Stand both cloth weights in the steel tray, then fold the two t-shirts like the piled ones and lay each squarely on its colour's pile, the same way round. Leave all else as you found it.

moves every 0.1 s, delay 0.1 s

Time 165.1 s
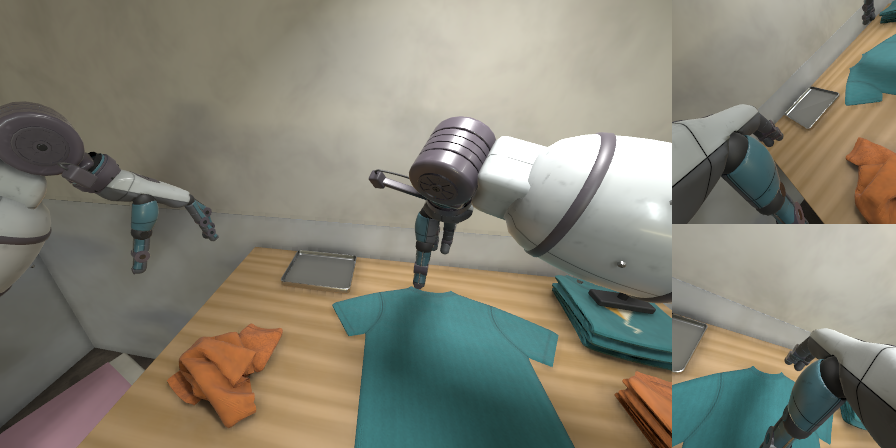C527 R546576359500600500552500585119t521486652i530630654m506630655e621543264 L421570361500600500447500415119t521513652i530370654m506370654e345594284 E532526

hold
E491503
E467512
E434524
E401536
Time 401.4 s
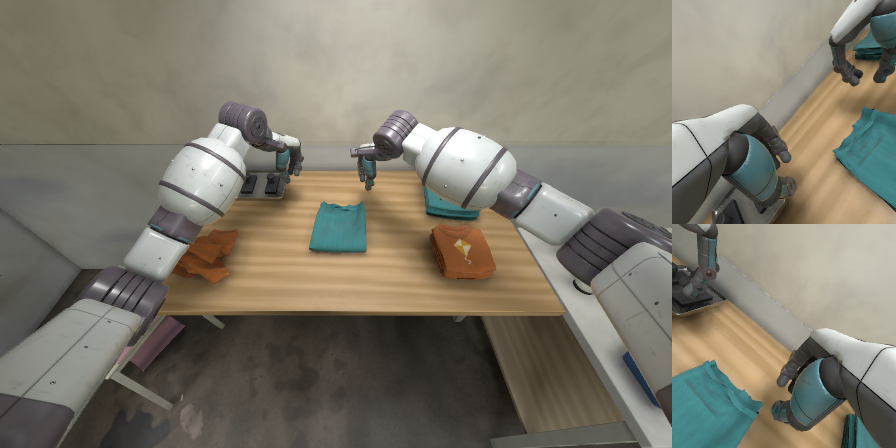C548 R523635416500600500482500598023t522536653i530580655m506580655e611586310 L461630418500600500458500409023t522464653i530420654m506420655e403614299 E500548

R492502492500507500500t500492500i500508500m500509500 L492496492502500499500t500509500i500491500m500491500
R487504488500510500500t500490500i500510500m500510500 L487495487503500498500t500511500i500490500m500489500
R484504485500512500500t500489500i500511500m500511500 L482493484504500498500t500511500i500489500m500489500
R483505484500513499500t500488500i500511500m500511500 L482493482505500498500t500511500i500489500m500489500
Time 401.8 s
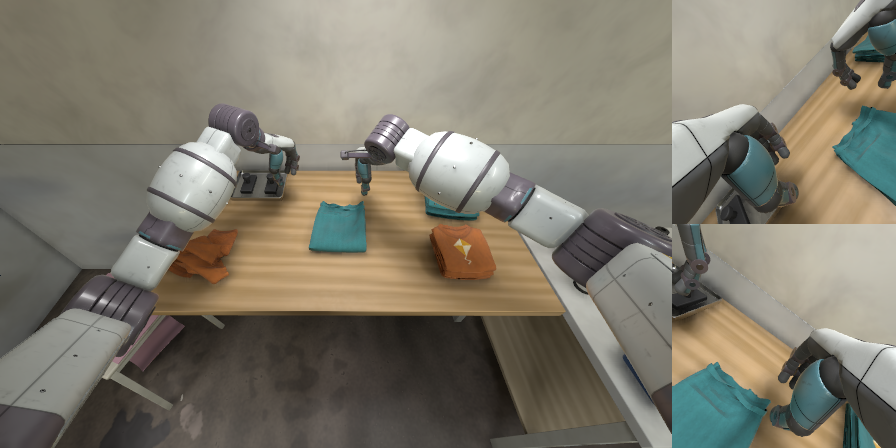C548 R518636411499600500496500600045t521526653i530591655m506591655e609588310 L456627413502600505458505409047t521475653i530409654m506408655e397616293 E500548

R483505485500514499500t500488500i500511500m500511500 L483494481505500498500t500509500i500491500m500492500
R485506486500514499500t500488500i500511500m500511500 L484496480504500497500m500495500
R485506487500513499500t500489500i500511500m500511500 L484496479504500497500
R487506488500513499500t500489500i500511500m500511500e484506504 L483496478504500498500
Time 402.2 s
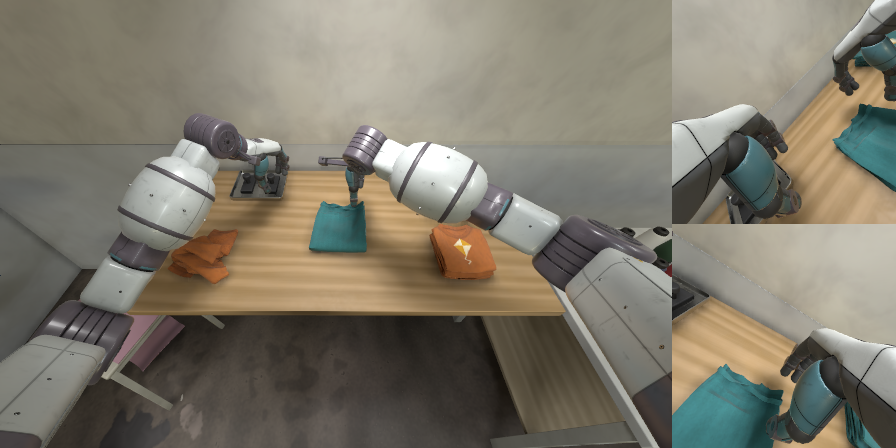C548 R512638406500600500514500599070t521513653i530603655m506603655e604592311 L450625406505599511458513410063t521484653i530400654m506400655e390619285 E500548

R487507488500514500500t500489500i500511500m500511500e484506504 L484497477504500498500
R489507489500514500500t500489500i500511500m500511500 L484498477504500498500
R490508490500513499500t500488500i500511500m500511500 L485500476504500498500
R492506492500513499500t500491500i500508500m500509500 L486498476504500497500
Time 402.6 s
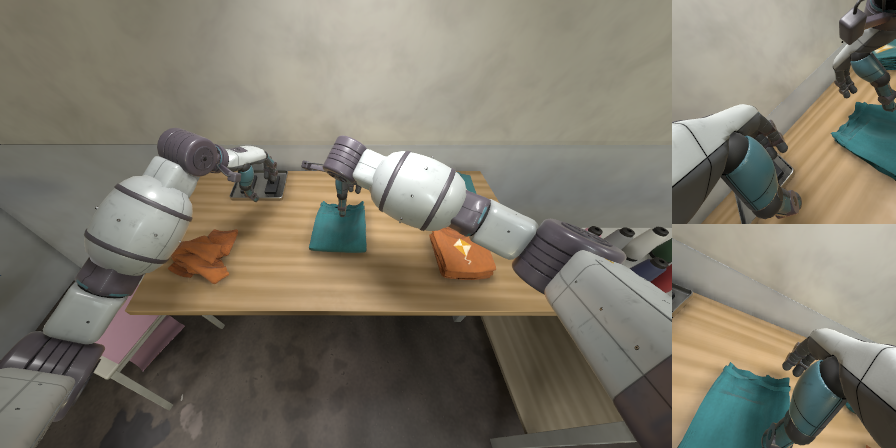C548 R507641400500600501537500593102t521497653i530620655m506619655e595596313 L443624395508598519459521411064t521484653i530400654m506400655e379623270 E500548

R492507492499513499500 L485499475504500497500
R494508493499512499500 L484501473505500497500
R494508494500510500500 L484502471507500497500
R496508494500508500500 L485503469507500497500
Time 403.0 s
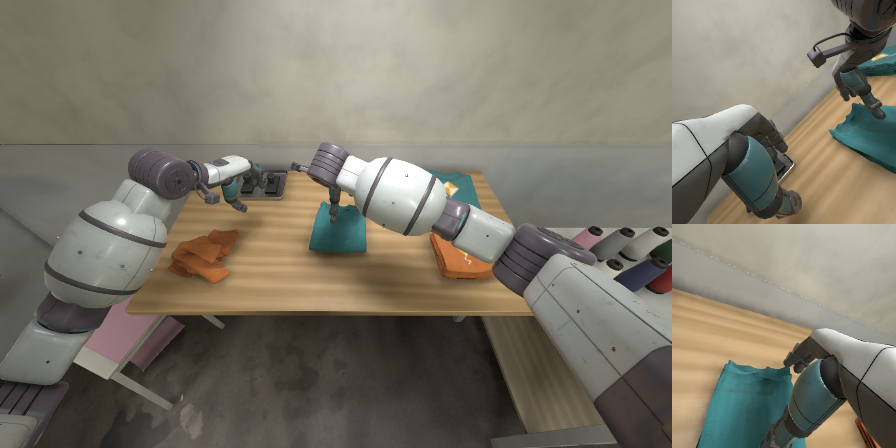C548 R505644398500600500552500586112t521492653i530624655m505624655e590599313 L437624385512596526460529413064t521484653i530400654m506400655e373624258 E500548

R496507495500507499500 L487503467507500496500
R496507495500507499500 L487504467507500496500
R496508495500507500500 L487505467507500497500
R497508496500507500500e492503501 L487505468506500497500
